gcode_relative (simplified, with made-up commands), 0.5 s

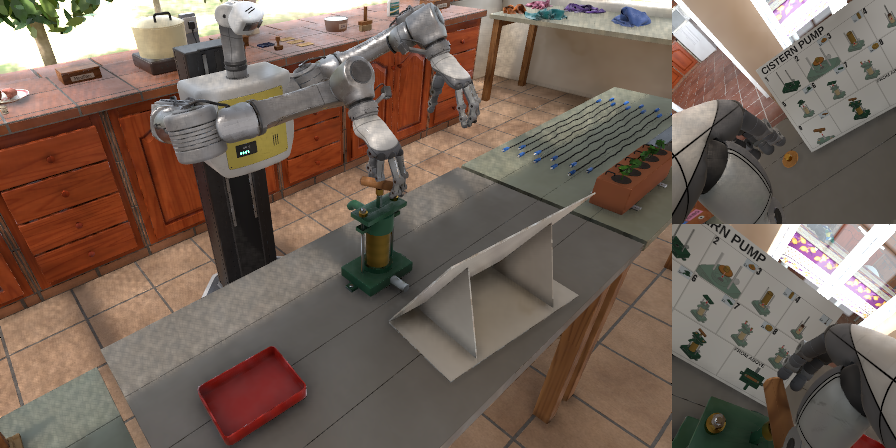R 667 15 267, 0 0 -100, 99 -17 0, 73, tips 11 6 134, 26 97 136, 6 93 135, -11 43 71. L 593 308 324, 0 0 -100, -100 -1 0, 104, tips 9 10 133, 25 -112 135, 6 -113 135, -11 -113 131. Base. Camera 1289 -611 765, -65 51 -57, 63 78 -3

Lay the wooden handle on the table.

T1 G91 G1 X-2.8 Y-1.5 Z-0.2 A-0.1 B-0.2 C-15.0 S58.9
T1 M100 (thumb) 0.7 4.5 -0.1
T1 M100 (index) 0.0 -3.9 0.0
T1 M100 (middle) 0.0 -7.4 0.1
